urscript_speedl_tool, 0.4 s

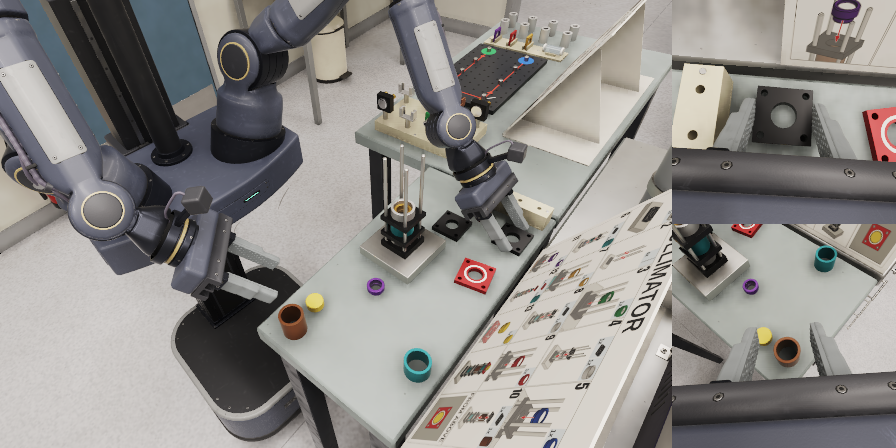R -141 488 376, 73 68 3, 4 0 -100, 48. L 258 614 538, 48 76 -44, -67 0 -74, 53. Base. Camera 630, -7 72 69, 100 9 0

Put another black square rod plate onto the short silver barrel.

speedl(in_tool([0.000, 0.000, 0.001, 0.00, 0.00, 0.00]), a=5) # right
rq_move(144) # right
speedl(in_tool([0.041, -0.011, -0.104, 0.00, 0.00, 0.00]), a=5) # left
rq_move(155) # left
set_base([0.000, 0.000, 0.000])
